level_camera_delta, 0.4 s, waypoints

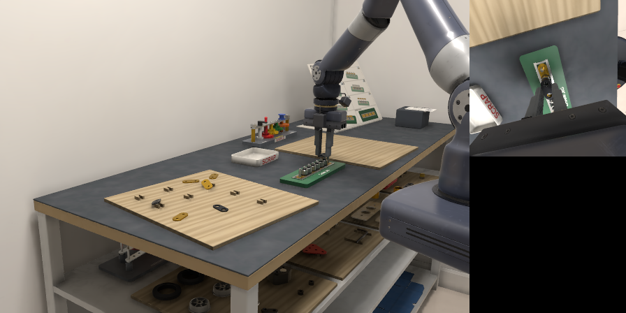R 255 323 1304, 0 100 0, 81 0 -58, 19. Base. Camera 381, 0 25 97, 100 -1 0

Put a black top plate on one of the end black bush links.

R500503501500500500481 B500500500
